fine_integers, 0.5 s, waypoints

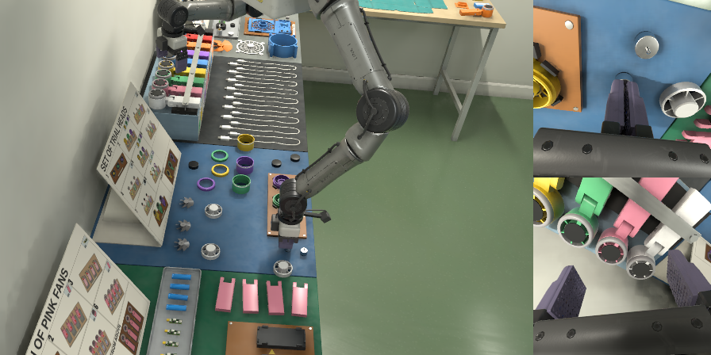R 150 -261 247, 0 -7 -100, -7 99 -7, 94. L 206 436 28, 0 0 -100, 63 78 0, 3. Base. Camera 1015 1210 1182, -52 -57 -64, -78 62 9
15011,-26118,24704,-1105,31365,-1162,9400,20628,43615,2821,10427,29632,-64,274,0,0,0

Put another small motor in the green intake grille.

15013,-26118,24708,-1105,31365,-1162,9400,20582,43544,4374,10417,29635,-34,0,4,4,0
